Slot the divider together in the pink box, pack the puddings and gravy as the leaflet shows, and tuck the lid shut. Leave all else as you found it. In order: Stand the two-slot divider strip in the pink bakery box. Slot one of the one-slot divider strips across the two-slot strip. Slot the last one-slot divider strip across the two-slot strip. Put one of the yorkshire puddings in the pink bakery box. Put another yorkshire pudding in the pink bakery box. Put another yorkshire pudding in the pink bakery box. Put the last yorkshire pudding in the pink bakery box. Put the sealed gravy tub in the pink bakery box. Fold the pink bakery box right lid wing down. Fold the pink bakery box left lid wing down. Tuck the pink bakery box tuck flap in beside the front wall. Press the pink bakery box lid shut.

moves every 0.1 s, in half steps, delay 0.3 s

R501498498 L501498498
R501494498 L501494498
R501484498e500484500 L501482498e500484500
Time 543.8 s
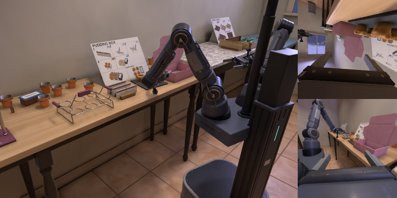C526 R648617638405507470469489594110e713549611 L527618594536508593407508535110e542547518

R501468498e501468503 L503468499e497468501
R503454499e500456500 L503454499e500456500
R503446499e496452492 L501446498e507452498
R501448498e498452493 L501446496e507452498
R501454496e499456497 L501452496e503456499
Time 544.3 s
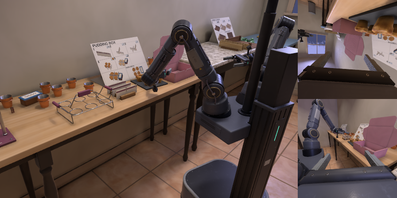C526 R648612638405507470469489594110e713545610 L527613594536508593407508535110e542544518

R501456498e500458500 L501458498e500458500
R501456498e500458500 L501458498e497458501
R501460498e501460503 L503460499e497460501
R503458499e499460502 L503456499e500458500
R503456499e500458500 L501454498e500458500
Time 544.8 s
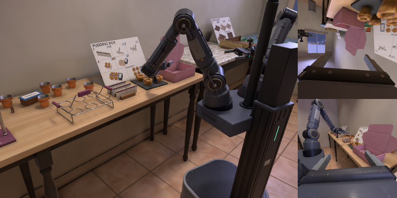C526 R648599638405507470469489594110e713533609 L527600594536508593407508535110e543532517

R501462498e503460505 L501462498e496462501
R501476498e505470510 L501476498e489470503
hold
hold
hold
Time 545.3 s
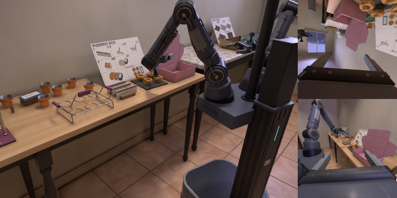C526 R648589638405507470469489594110e713523610 L527590594536508593407508535110e543521517

R501496496
hold
B503501502
B513504510
B528509520
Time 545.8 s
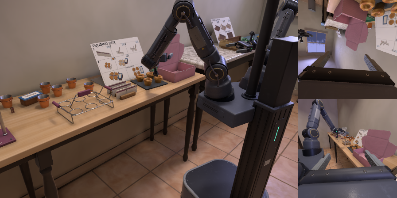C526 R648589638405507470469489594110e713521611 L527590594536508593407508535110e541519518

B540514528
B543515530
B536513526
B521507515
hold
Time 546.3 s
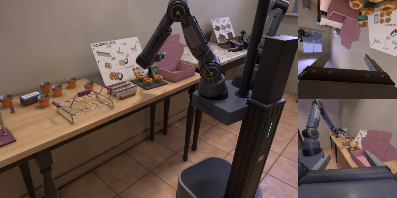C526 R633589646407507464464489592110e702521621 L514590596530508595405508529110e535519520

hold
hold
hold
hold
hold
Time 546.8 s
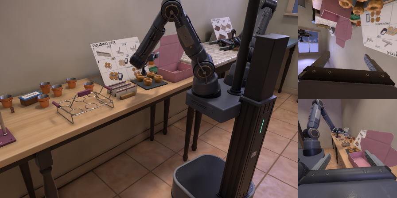C526 R623588651408507461460489591110e690521631 L507589596526507596404508526110e528519521

hold
hold
L504500499501502503500
L509504499501508511500
L517508499502514520500
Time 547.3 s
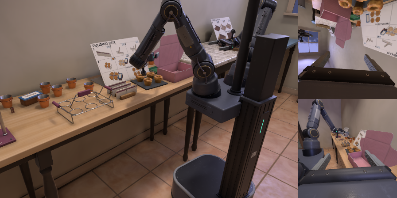C526 R622588651408507461460489591110e690521631 L506590596527508596404508526110e528519522

L526512498503522528500e489508494
L532518498507530538500e486512491
L536524493509538549500e482516490
L537526489513542557500e482516490
L535530482519548563500e478518489
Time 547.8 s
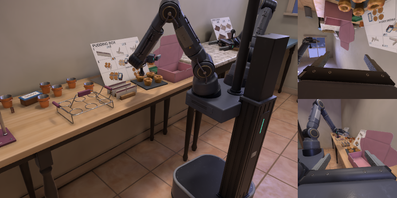C526 R622588651408507461460489591110e690521631 L510592597537511592408492538110e527520522

L531536475526554568500e475524488
L524540470533560572500e473528485
L516542465538564578500e475528481
L502544461542568579500e476530477
L486546458546570578500e476532475
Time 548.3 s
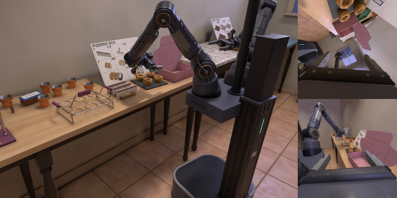C526 R622589651408507461460489591110e690521631 L519601593563525573450441563110e521525519

L469546458549572577500e477534474
L454544460550572577500e480532472
L442542460549572575500e483532469
L430536462546570572500e485534470
L419530463542568571500e487534468
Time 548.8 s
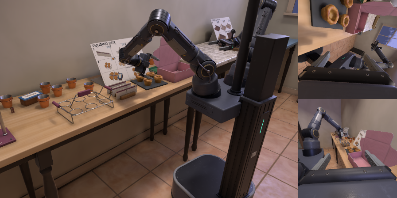C526 R622588651408507461460489591110e690521631 L515613583574552544540415534110e515533513

L413524465535564566500e491532470
L412516467531560561500e492530472
L411510469524556556500e494528475
L417504471519548550500e495524475
L427500472514540542500e499520479
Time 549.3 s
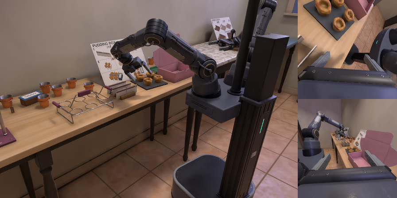C526 R622589651408507461460489591110e690521631 L495621574554579528583455467110e511542504

L439496474510532535500e500516481
L452496480506524527500e501512485
L465496484504516520500e501508490
L482496490503510511500e500504494
L496496494501504504500
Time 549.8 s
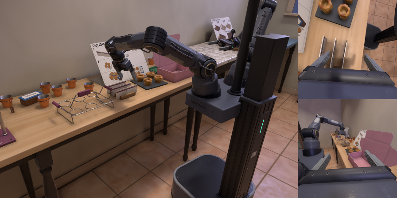C526 R622588651408507461460489591110e690521631 L475621567530592524573494432110e510548498

L501498498
hold
hold
hold
hold
L503498497
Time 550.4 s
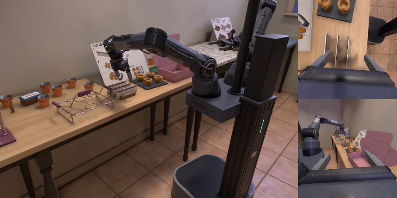C526 R622588651408507461460489591110e690521631 L471621565525594523569500427110e510549497

L503496497
L503496497
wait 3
L504504501500500500460
L506510502500500500460
L510516503500502500460
L509520505
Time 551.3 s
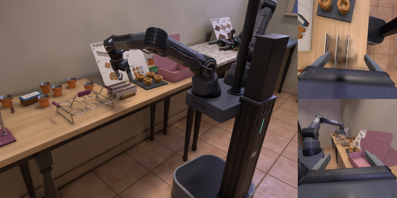C526 R622588651408507461460489591110e690521631 L471621565525594523569500427110e510549496

L509522505502500501460
L511522506502500501460
L511522506499500502461
L511524506
L511524506500500500500
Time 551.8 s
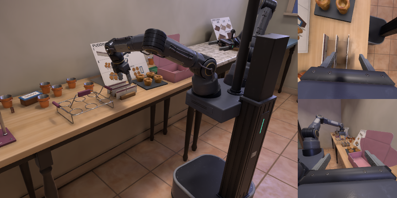C526 R622588651408507461460489591110e690521631 L473625566525594523568500427068e509551496

L511526506
L510530508
L512534508
L514538509
L512536508e490524499
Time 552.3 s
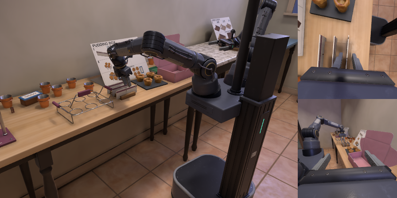C526 R622588651408507461460489591110e690521631 L475632568525594523568500427029e508553497

L507522504
hold
L503500499
L503498499500500500470
hold
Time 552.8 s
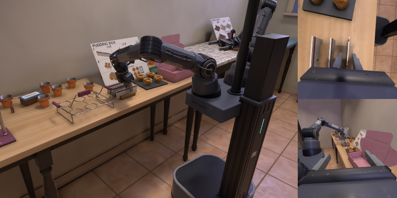C526 R622588651408507461460489591110e690521631 L478641570525594523568500427029e506558497

hold
hold
hold
hold
hold
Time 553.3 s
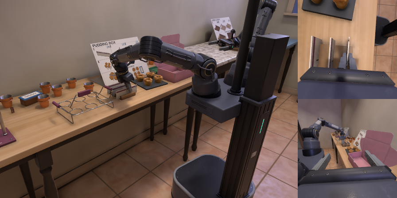C526 R622588651408507461460489591110e690521631 L478641570525594523568500427003e506558497

hold
L503478499
L503454499
L503434499
L505430504
L522440522
L543456541
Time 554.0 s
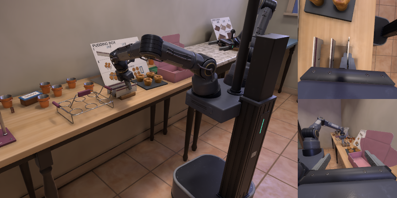C526 R622588651408507461460489591110e690521631 L478637570525594523568500427002e507555497

L562472560e503478522
L574480570e497482528
L576486575e495482536
L576488575e493482540
L577488574e491486546
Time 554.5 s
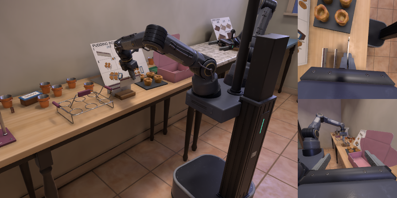C526 R622589651408507461460489591110e690521631 L485624578525594523568500427002e510547500

L577488574e490488549
L576486575e489490553
L575486573e488494557
L573488572500498500500e490494562
L575488573e492496569
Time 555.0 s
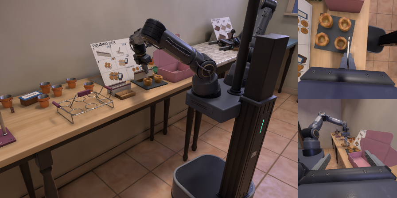C526 R622588651408507461460489591110e690521631 L505621598525594523568500427002e508542512

L577488574e493498573
L575488573e496498577
L577488574e499500582
L577488574e504502583
L578492572e507504587
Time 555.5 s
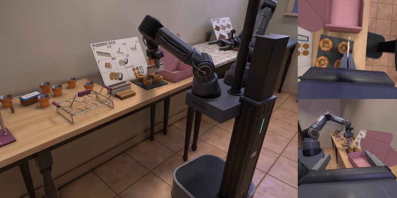C526 R622588651408507461460489591110e690521631 L524618618525594523569500428002e506541529

L578494572e513506588
L576496569e518506586
L580498570e523510590
L581498568e530510588
L574502564e532514582
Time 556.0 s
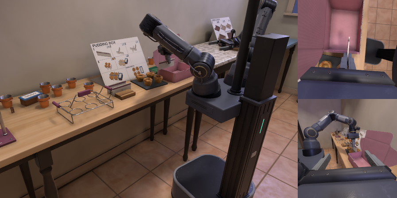C526 R623588651408507461460489591110e690521631 L544616637525594523569500428002e507541551

L547516555e524520569
L517528544502498501500e512526548
L501522523
hold
hold
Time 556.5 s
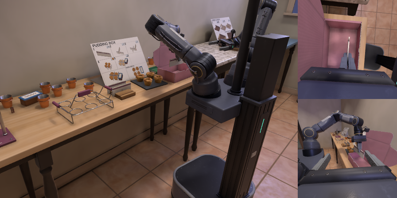C526 R623588652408507461460489591110e690521631 L563617655525594523569500427002e514545573

hold
hold
L501500498
L499500497
hold
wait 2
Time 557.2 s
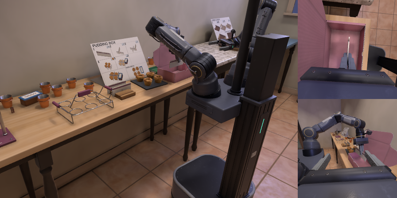C526 R623589651408507461460489591110e690521631 L563620658524594524569501428002e515547576

L492518504
L484538511
L484550511
L489552507
L496550501
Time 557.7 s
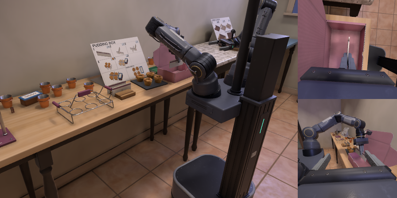C526 R623588651408507461460489591110e690521631 L562622659524594524569501428002e514548576

L498550499
L499544497
L499536496
L501530496
L501524498
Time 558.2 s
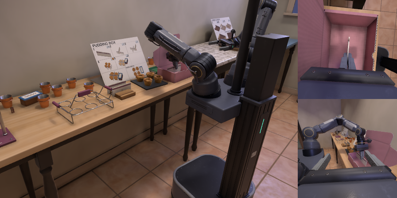C526 R623588651408507461460489591110e690521631 L560635661524594524569501428002e513555580

hold
L499504497
Le495512503
hold
hold
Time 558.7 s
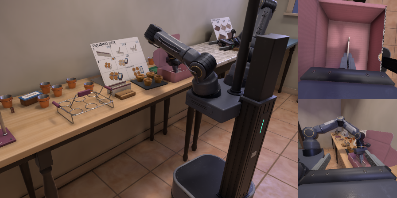C526 R623588651408507461460489591110e690521631 L560642661525594524569501428002e513558582

L499504497500500500510
L499504497500500500506
hold
hold
hold
L501500498500500500500
